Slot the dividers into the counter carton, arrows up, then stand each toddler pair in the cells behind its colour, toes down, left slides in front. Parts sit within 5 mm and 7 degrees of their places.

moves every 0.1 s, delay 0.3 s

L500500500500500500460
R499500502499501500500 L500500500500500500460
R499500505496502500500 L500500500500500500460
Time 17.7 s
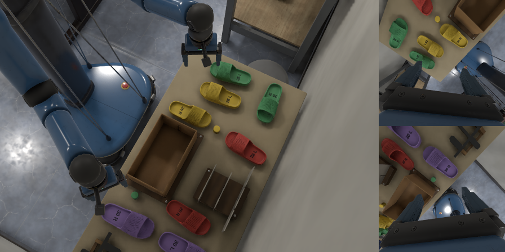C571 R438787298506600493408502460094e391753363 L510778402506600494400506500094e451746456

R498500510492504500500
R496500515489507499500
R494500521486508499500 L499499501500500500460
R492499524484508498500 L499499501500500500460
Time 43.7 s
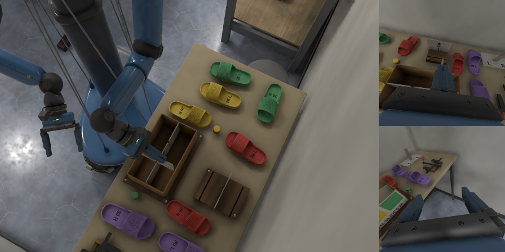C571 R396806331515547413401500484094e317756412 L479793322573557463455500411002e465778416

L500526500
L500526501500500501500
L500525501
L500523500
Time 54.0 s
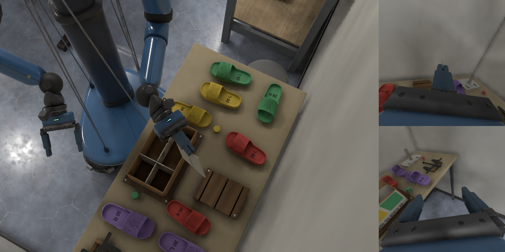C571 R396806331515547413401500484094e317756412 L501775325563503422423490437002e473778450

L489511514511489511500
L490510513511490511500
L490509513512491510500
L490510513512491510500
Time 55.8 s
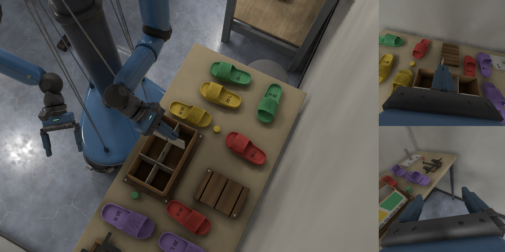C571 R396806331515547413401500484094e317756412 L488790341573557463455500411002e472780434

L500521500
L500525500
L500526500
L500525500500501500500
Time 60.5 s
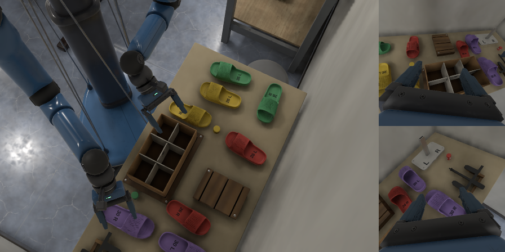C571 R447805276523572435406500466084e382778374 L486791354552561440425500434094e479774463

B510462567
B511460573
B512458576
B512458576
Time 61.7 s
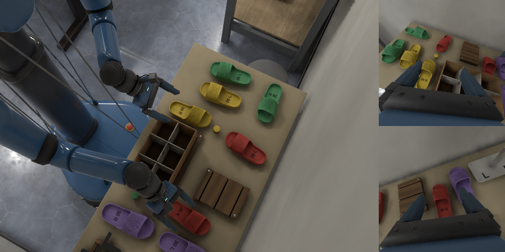C571 R497805280556572459440500420084e388778328 L486791368576561479474500403094e421774455

hold
hold
hold
hold
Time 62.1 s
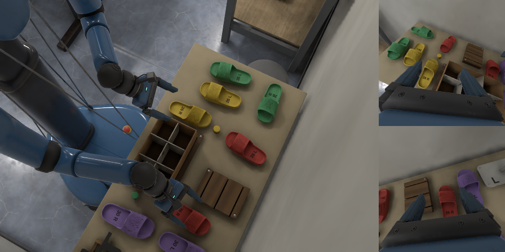C571 R502805283558572463446500416084e391778322 L485791369577561484480500402094e414774452

hold
hold
hold
hold
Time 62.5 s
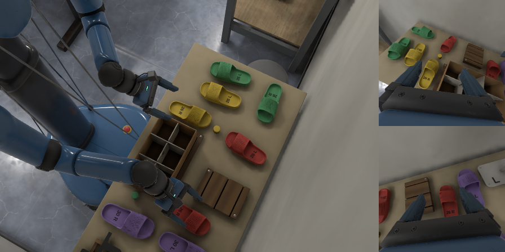C571 R502805283558572462445500416084e391778323 L486791370577561484480500402094e414774452

R499504500
R498509499
R497516497
R496521496500501500500
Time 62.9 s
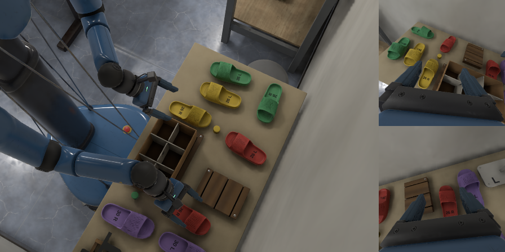C571 R502805283558572462445500416084e391778323 L486791370577561484480500402094e414774452

R496518497
R497512498
hold
R499501500
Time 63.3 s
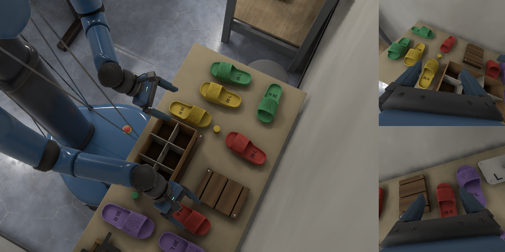C571 R500813282558572462445500417084e389779323 L486791370577561484480500402094e414774452

hold
R500500500
hold
hold
R502503499
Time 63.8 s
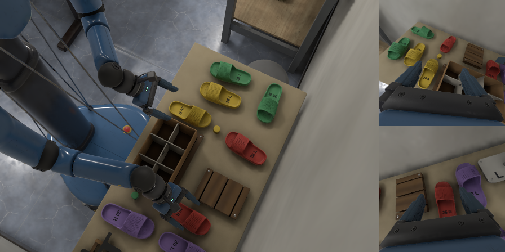C571 R500815281558572462445500417084e388779323 L486791370577561484480500402094e414774452

R504508498
R507516495
R510521493
R512524492
R512526492500499500500
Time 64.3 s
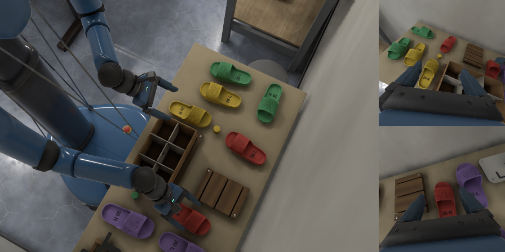C571 R501817281558572462445500417084e389779323 L486791370577561484480500402094e414774452

R511525492
R510522493500500500487
R507517495
R504511497
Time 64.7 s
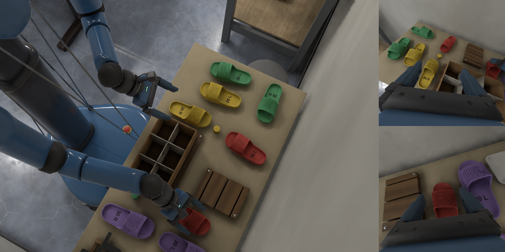C571 R506827278558572462445500416084e395778321 L486791370577561484480500402094e414774452

R502505499
hold
R500499500
R499500500500499500483
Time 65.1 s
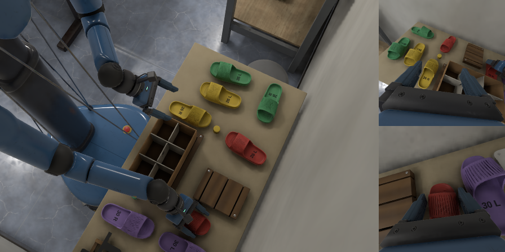C571 R509835275558572462445500416071e400776319 L486791370577561484480500402094e414774452

R500500500
hold
hold
hold
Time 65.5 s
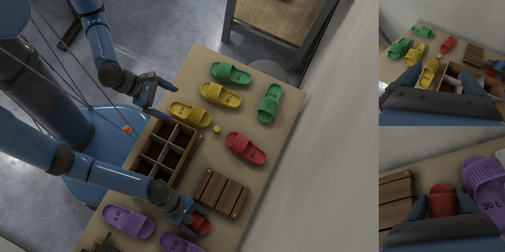C571 R509835275558572462446500416068e400776319 L486791370577561484480500402094e414774452

hold
hold
R500492500
R500483500 L500499500500500500482
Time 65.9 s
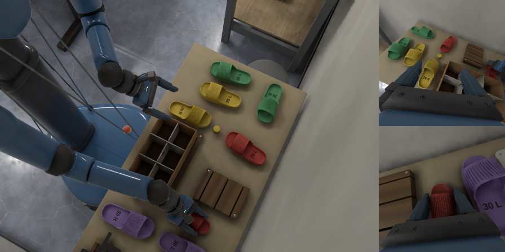C571 R509835275558572463446500416057e400776319 L486791370577561484480500402094e414774452

R502472505501500500500 L502497499501501498500
R504464511504499501500 L504494498502503495500
R509464522508497503500 L507489498503505491500
R513467533511495504500 L510485497504506488500
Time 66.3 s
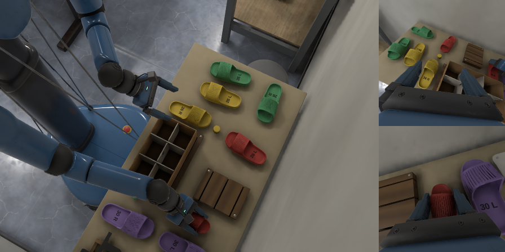C571 R509831275558572463446500416056e399776319 L486790370578561484480500402094e414774452

R516469540513495504500 L512483495505507486500
R516471543515494505500 L513483495506508485500
R517471544516494505500 L512482495506508484500
R516471544515494505500 L511481495505508484500
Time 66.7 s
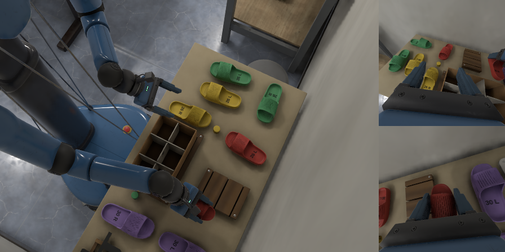C571 R514815287557579475450509414056e402776320 L489785368584550481473509404076e413774453

R516471544515494505500 L511481495505509485500
R516470545516493505500 L512481495505509485500
R516470544516493505500 L512482494505508485500
R516470544515494505500 L511482494505508485500
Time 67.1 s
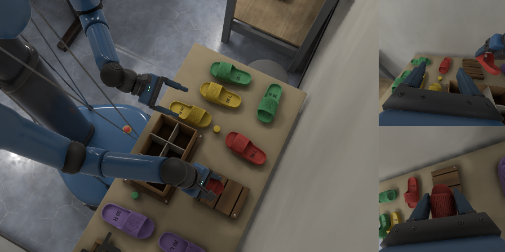C571 R521803306552586499456525414056e412772320 L495777366591531473465525410076e412773454

R515470543515494506500 L510481494505508484500
R515470543515494505500 L510481494505508484500
R515469543515494505500 L510482494506508485500
R514469543515494505500 L510482494506508485500
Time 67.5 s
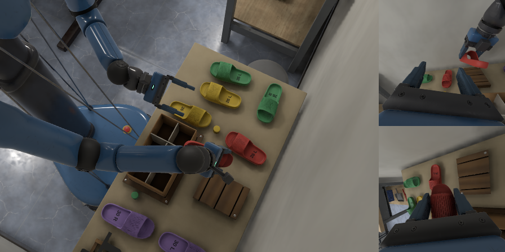C571 R528790325544587523462541418056e425765320 L500769363592513463461540417076e407772454

R514469542515494505500 L509483494505508485500
R513472537513494504500 L508485495504508487500
R509478528510496503500 L506488496504506490500
R505486518507498502500 L503491498502503493500
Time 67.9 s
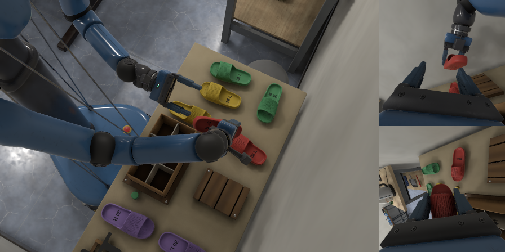C571 R534776344534582546465556425057e437756322 L505761361588495453463556426076e403773450

R502493508 L501495499
L500498500500501499500
hold
R500500500
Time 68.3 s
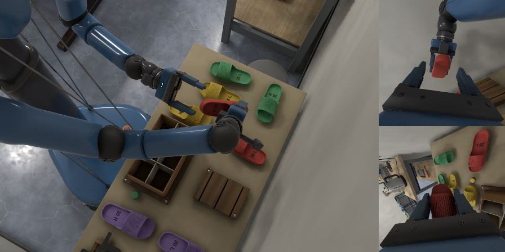C571 R538768355528576558466564431057e445748323 L507757359583486446466564431076e400773446

hold
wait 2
L505499497
L511498493
L518497488
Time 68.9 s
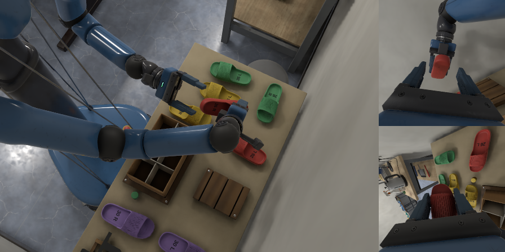C571 R538768355528576558466565432057e445748324 L507757359583486446466564431076e400773445

L522496485500500501486
L520496487
L515497491500501500500
L507497496
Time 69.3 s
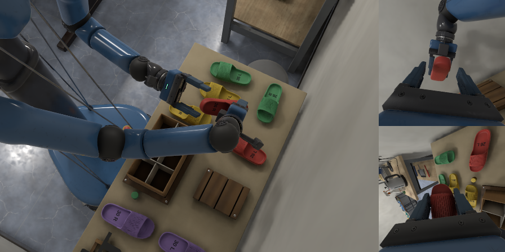C571 R538768355528576558466565432057e445748324 L511756356583486446466564431076e404775441

hold
L499500500
L499500500500500500483
hold
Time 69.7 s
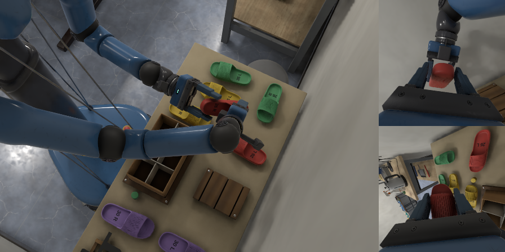C571 R538768355528576558466565432057e445748324 L518755352582486445465564432062e410778435

hold
hold
R500499500500499500521
hold
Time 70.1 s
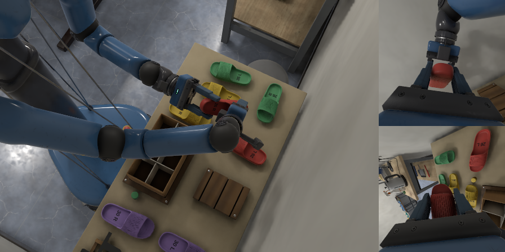C571 R538768355528576558466565432056e445748324 L518755352582486445465564432048e410778435

R500500500500500500500
hold
hold
hold
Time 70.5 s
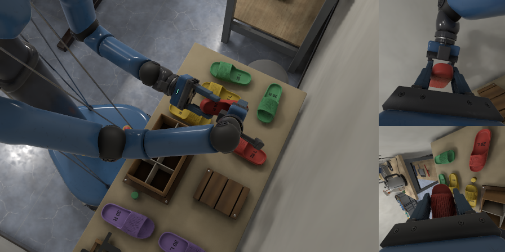C571 R538768355527576559467565431055e446748324 L518755352582486445465564432047e410778435

R499499499 L499500500
R498496497 L496501502500500502500
R497492495 L492503504499499503500
R495487491 L488506504498498507500
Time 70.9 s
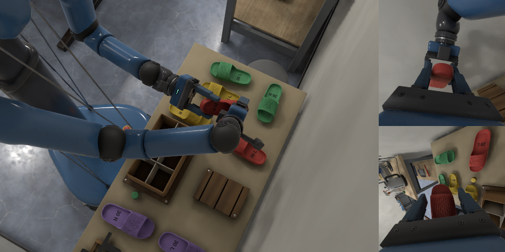C571 R538768355527576559466565431076e446748324 L518755352582486445465564432047e410778435

R494483488500500500508 L486509503497497511500
R495485489 L487511501497497514500
R496490493 L489512499496496515500
R498496496 L489514498496495516500
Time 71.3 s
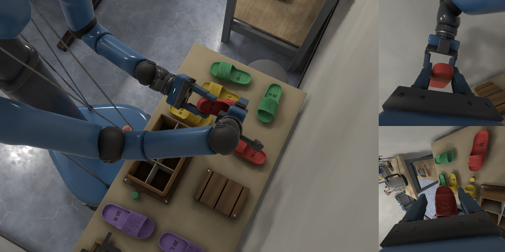C571 R537765353527576558466565431076e445748322 L515756353584490446462561430048e408777438

L489514498496496516500
L488513498496496517500
L488513498496496517500
L488513498496496516500
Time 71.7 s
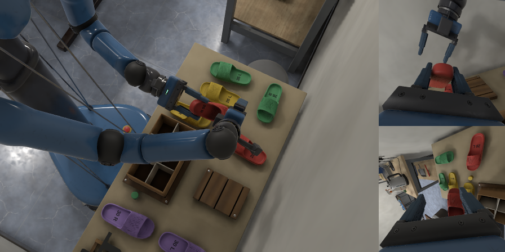C571 R535760349527576558466565431084e446747321 L510762353587507452455547424048e409776441

R500499500 L487513498496496516500
L487513497496496517500
L487513497496496517500
L487513498496496516500
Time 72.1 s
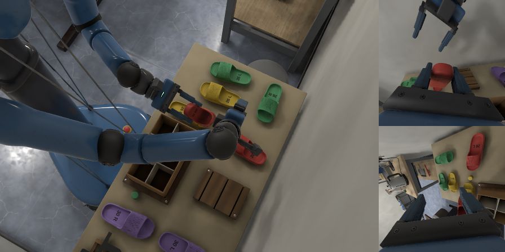C571 R535761349527576559466565431084e446747321 L505768353586526456450530419048e412777442

L487513498496496516500
L488512498496496516500
L488510498496496515500
L491508498497497511500
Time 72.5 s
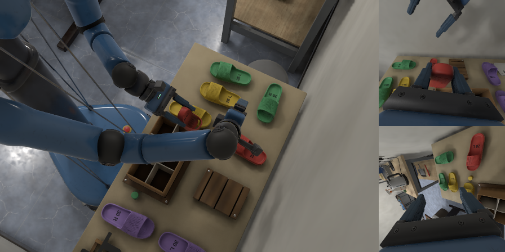C571 R535760349527576559466565431084e446747321 L499774352580544459450511414048e414777440

L494505499498498507500
hold
L499500500500500501500
hold
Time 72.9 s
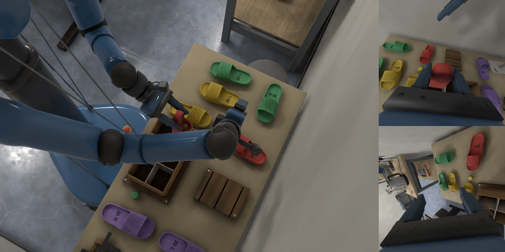C571 R535760349527576559466565431084e446747321 L494779351571558460454496411048e416778437

hold
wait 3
L500504500
L500509500
L500516500
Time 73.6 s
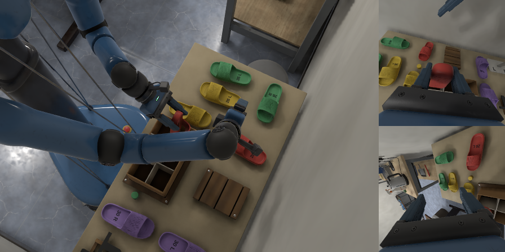C571 R535760349527576559466565431084e446747321 L493779350570560460455494411048e416778436

L500522500
L500526500500501500500
L500528500
L500528500
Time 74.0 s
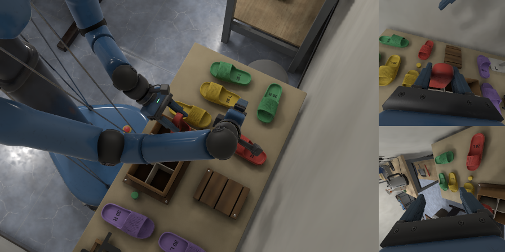C571 R535760349527576559466565431084e446747321 L493785350569560461455494411048e416778438

L500527500
L500527500
L500525500
L500518500
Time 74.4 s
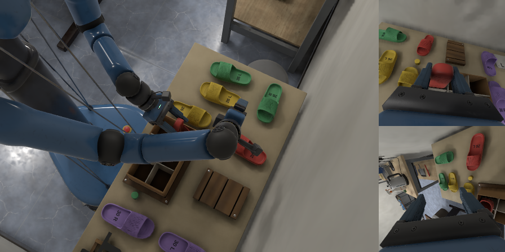C571 R535760349527576558466565431084e446747321 L494797350569560460454494411048e413777441

L500511500500501499514
L499505500
L499501500500500500500
hold
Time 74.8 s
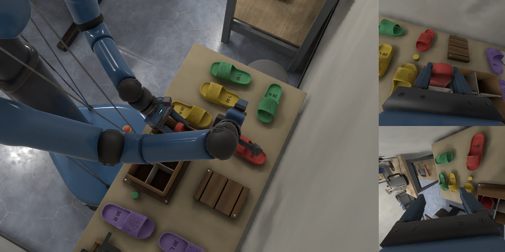C571 R535760349527576559466565431084e446747321 L494806350569560460454494412048e413777443

hold
hold
hold
hold
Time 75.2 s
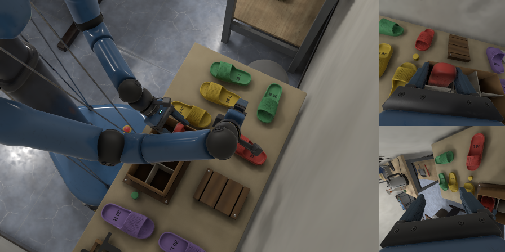C571 R535760349527576559466565431084e446747321 L493807350569560459453494412062e412777443

hold
hold
L500500500500500500507
hold
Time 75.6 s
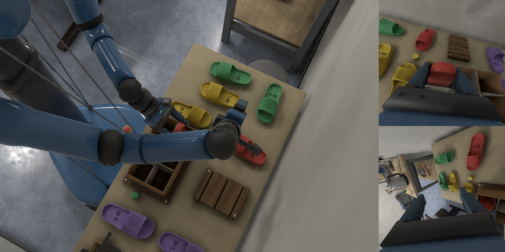C571 R535760349527576559466565431084e446747321 L493807350569560459453494412062e413777443

hold
hold
hold
hold
